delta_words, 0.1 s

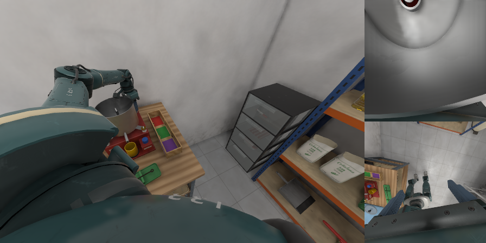R 365 35 58, 0 100 0, 77 0 -63, 110. L -308 465 631, 0 100 0, -78 0 63, 36. Base. Head 39 43. Camera 1422, 0 68 73, 100 0 0

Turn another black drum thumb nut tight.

R right 0 L right 0 ccw 6 B500500500 E500500
